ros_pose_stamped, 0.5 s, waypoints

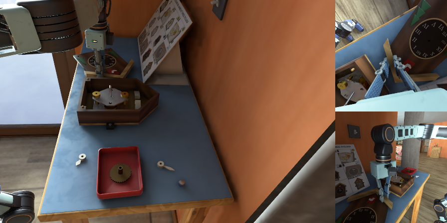R 486 409 31, 0 -1 -100, 35 94 -1, 16. Camera 426 -377 540, 32 68 -66, 94 -32 13
pose: {position: {x: 0.4863, y: 0.4091, z: 0.0313}, orientation: {x: -0.180, y: -0.984, z: 0.003, w: 0.000}}
gripper: {position: 0.0162}

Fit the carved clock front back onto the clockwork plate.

pose: {position: {x: 0.4901, y: 0.3994, z: 0.1437}, orientation: {x: -0.129, y: -0.992, z: 0.003, w: 0.001}}
gripper: {position: 0.0000}
